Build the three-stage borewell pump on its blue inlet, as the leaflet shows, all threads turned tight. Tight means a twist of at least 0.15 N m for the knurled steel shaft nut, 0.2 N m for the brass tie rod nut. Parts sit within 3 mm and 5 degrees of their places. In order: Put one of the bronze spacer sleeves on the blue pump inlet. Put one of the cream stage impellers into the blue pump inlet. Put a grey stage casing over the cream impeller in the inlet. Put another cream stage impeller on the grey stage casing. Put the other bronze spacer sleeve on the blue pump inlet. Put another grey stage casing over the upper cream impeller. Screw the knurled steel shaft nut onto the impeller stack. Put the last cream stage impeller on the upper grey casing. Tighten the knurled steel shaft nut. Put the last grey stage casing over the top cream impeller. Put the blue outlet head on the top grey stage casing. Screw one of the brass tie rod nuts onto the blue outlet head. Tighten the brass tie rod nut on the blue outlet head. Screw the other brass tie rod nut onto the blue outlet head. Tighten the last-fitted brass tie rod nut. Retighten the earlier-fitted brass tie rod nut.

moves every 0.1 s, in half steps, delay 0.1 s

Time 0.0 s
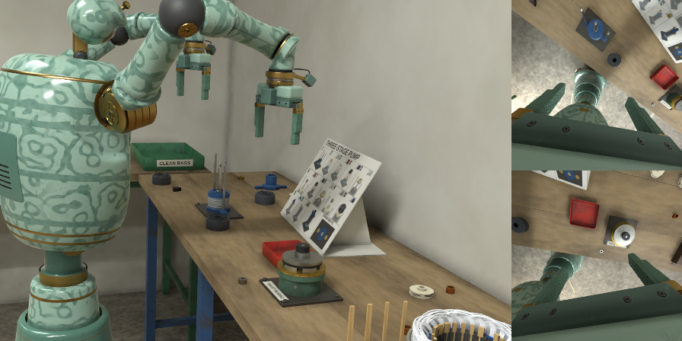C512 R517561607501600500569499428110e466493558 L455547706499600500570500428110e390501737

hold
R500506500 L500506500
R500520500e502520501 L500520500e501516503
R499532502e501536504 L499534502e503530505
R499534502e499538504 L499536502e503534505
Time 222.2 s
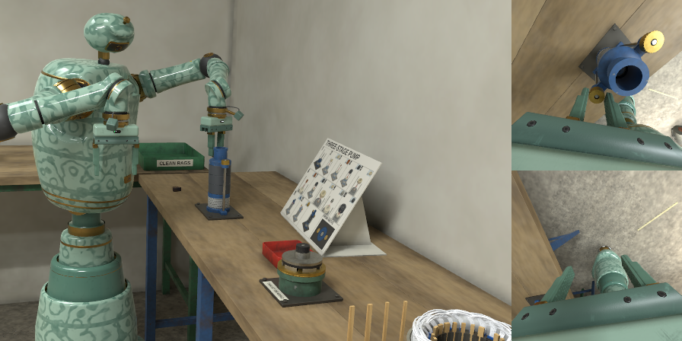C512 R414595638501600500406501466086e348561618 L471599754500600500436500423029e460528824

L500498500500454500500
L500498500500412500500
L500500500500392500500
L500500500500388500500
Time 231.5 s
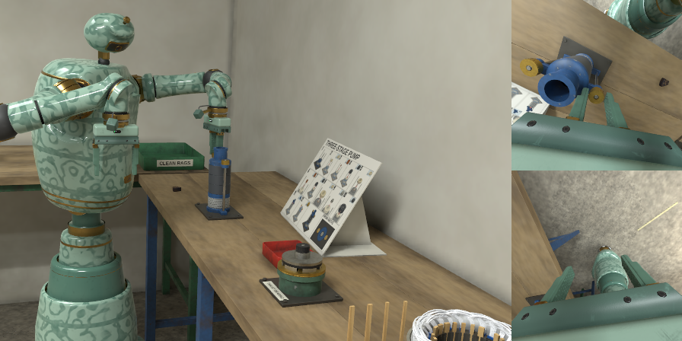C512 R414595638501600500406501466086e348561618 L471599754500600499422500562030e463544826

L498500499499390502500
L498500499501388503500
L500500500502388501500
L500500500500398500500
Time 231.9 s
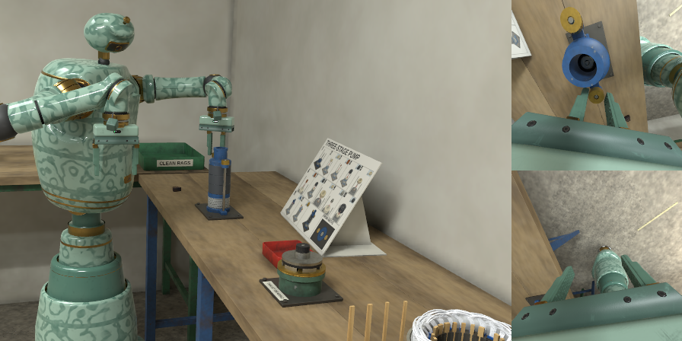C512 R414595638501600500406501466086e348561618 L471599754499600500400499494030e463549826

L500498500500436500500
L499498502500478500500
hold
L498500499500500500500
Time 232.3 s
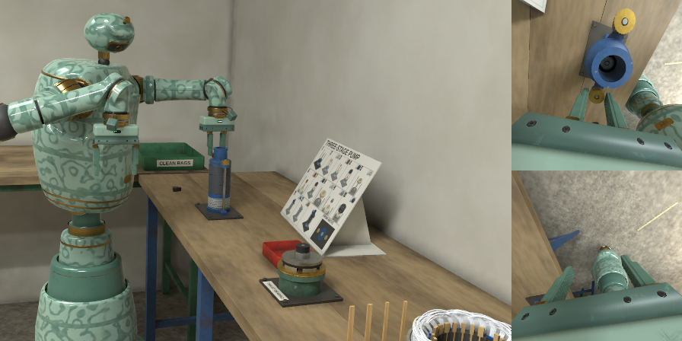C512 R414595638501600500406501466086e348561618 L471599754500600500410500456030e463550826

hold
hold
L499500502500500500470
hold
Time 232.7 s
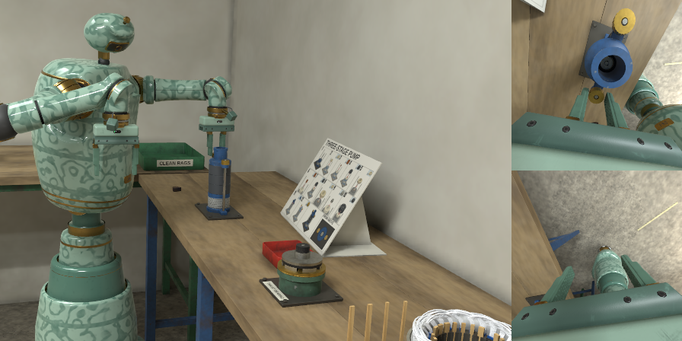C512 R414595638501600500406501466086e348561618 L471599753500600500410499456030e463550826

hold
hold
L497498501500508500500
L497498501500546500500
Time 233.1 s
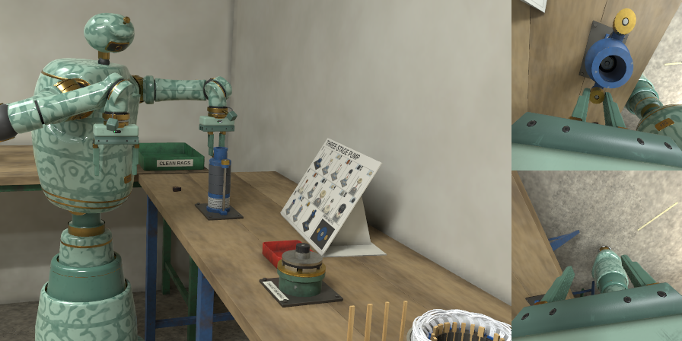C512 R414595638501600500406501466086e348561618 L471599754500600500409500458025e463550826

L497498501500588500500
L497498501500608500500
L497498501500612500500
L497498501500612500500
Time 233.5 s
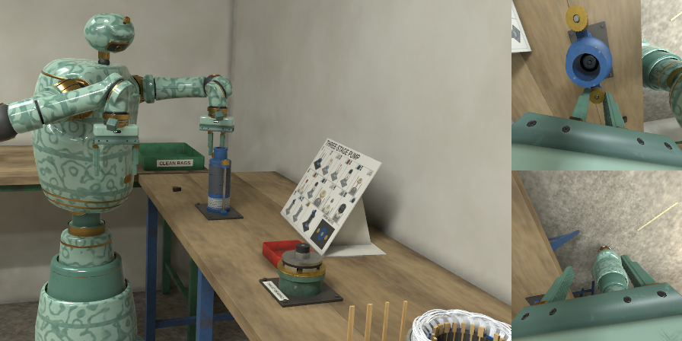C512 R414595638501600500406501466086e348561618 L471599754499600500408499540025e463546826

L497498501498612499500
L497498501498612499500
L497498501499612497500
L497498501499610497500
